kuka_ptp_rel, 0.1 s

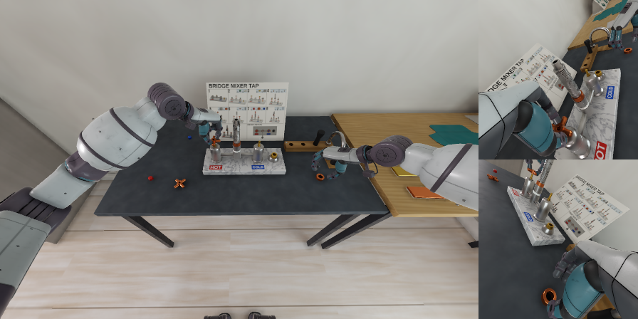R joints 77 79 -74 111 81 -35 -9, 624 -375 836, 3 2 -100, 77 63 3, 46, tips 21 25 153, 34 91 155, 9 91 154. L joints 71 43 -44 111 58 -72 8, 714 114 946, 3 -3 -100, -73 68 -4, 7, tips 23 -40 153, 23 -78 155, 9 -56 79. Torso joints 458. Base. Head 0 50. Camera 204 0 1412, 64 0 -77, 0 -100 0

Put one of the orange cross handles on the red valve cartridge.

R: GRIP(45.9)
L: PTP_REL {A1 -0.23, A2 0.00, A3 -0.07, A4 -0.08, A5 -0.16, A6 0.25, A7 -0.09}
L: GRIP(0.0)
